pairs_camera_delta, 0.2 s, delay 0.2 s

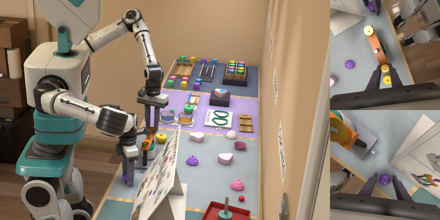R -148 277 1872, -3 91 42, 35 40 -85, 56. L -57 80 2052, -3 91 42, -91 -20 36, 27. Base. Camera 1049, 4 -91 -42

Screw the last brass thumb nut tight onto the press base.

R: position x=+0 y=+0 z=+0 | L: position x=+0 y=+1 z=+2 rotation rx=-1.9 ry=+50.0 rz=+23.0 grip=-27 | base forward=+0 left=+0 turn_left=+0.0
